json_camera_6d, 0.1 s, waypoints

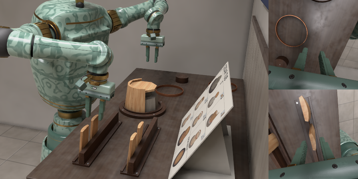R -132 84 1055, -11 92 38, -95 -21 22, 34. L 88 -149 1576, -3 93 36, -96 -13 25, 30. Base. Camera 586, 2 -93 -36
{"right": {"position": [-0.132, 0.084, 1.055], "rotation": [-0.282, 0.341, -0.897, -0.953, -0.210, 0.219], "gripper": 0.034}, "left": {"position": [0.088, -0.149, 1.576], "rotation": [-0.282, 0.340, -0.897, -0.959, -0.126, 0.253], "gripper": 0.030}, "base": [0.000, 0.000, 0.000]}

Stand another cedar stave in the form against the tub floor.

{"right": {"position": [-0.133, 0.088, 1.057], "rotation": [-0.282, 0.341, -0.897, -0.953, -0.210, 0.220], "gripper": 0.034}, "left": {"position": [0.088, -0.149, 1.576], "rotation": [-0.282, 0.340, -0.897, -0.959, -0.126, 0.253], "gripper": 0.030}, "base": [0.000, 0.000, 0.001]}
